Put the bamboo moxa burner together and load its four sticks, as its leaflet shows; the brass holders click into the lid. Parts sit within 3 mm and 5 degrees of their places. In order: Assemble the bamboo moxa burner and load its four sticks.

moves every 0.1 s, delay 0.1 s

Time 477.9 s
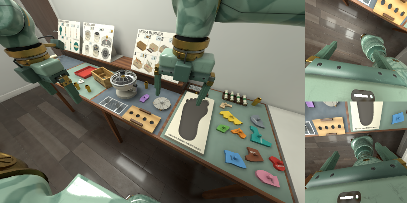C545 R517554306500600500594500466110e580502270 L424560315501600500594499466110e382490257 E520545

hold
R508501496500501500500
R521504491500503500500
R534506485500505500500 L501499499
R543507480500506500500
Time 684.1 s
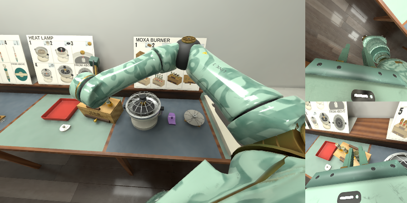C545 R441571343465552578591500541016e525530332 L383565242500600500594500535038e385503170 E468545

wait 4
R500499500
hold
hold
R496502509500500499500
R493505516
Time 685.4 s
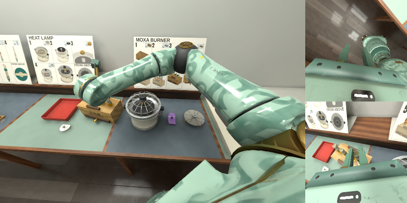C545 R439575348465553578591499541016e524533332 L383565242500600500594500535038e385503170 E468545

R500513500
R501515500
R501518500
R501520500
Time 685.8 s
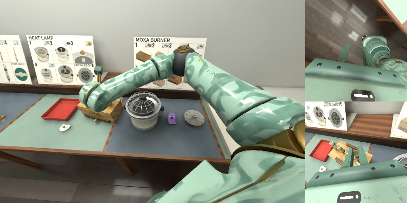C545 R439582348465553578591499541016e524536332 L383565242500600500594500535038e385503170 E468545

R500517500
R500511499
hold
hold
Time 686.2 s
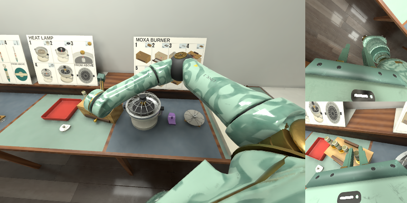C545 R439588348465553578591499541016e523541332 L383564242500600500594500535038e385503170 E468545

R501500500499500500500
hold
hold
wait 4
R500500499
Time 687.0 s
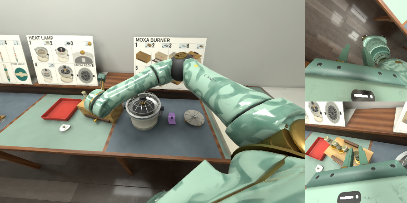C545 R439588348465553577591500541016e523541332 L383565242500600500594500535038e385503170 E468545

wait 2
R500500499500500500513
hold
R501500500
hold
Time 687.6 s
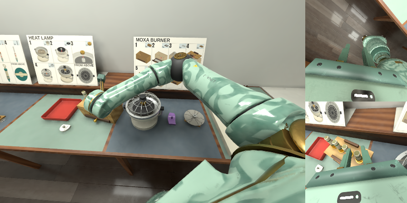C545 R439589348465553577591499541029e523541332 L383565242500600500594500535038e385503170 E468545

R501497499
R503487495
R507475492500500500522e504483501
R518466496e515476504
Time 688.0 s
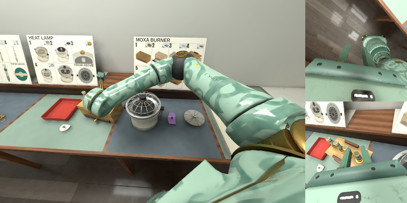C545 R440585347465553577591500541029e524540332 L383565242500600500594500535038e385503170 E468545

R528460502500500500540e528474507
R533459506500500500540
R532460506500501500539
R526467505
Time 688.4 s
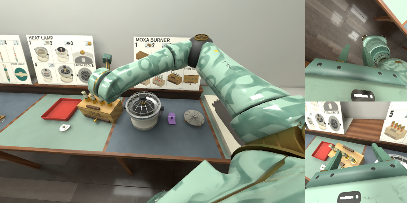C545 R452568348465553577591500542106e535529334 L383564242500600500594500535038e385503170 E468545

R518477503
R510487503
hold
hold
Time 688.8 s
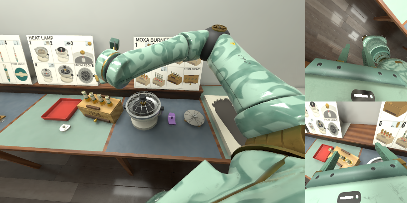C545 R458560349465553577591500541110e544524335 L383564242500600500594500535038e385503170 E468545

hold
hold
hold
hold
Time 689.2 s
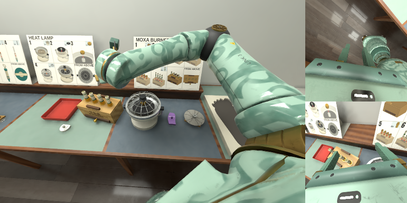C545 R458560349466553578591500541110e544524335 L383564242500600500594500535038e385503170 E468545

hold
hold
hold
hold
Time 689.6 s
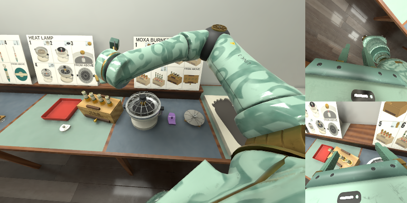C545 R458560349466553578591500541110e544524335 L383564242500600500594500535038e385503170 E468545

done
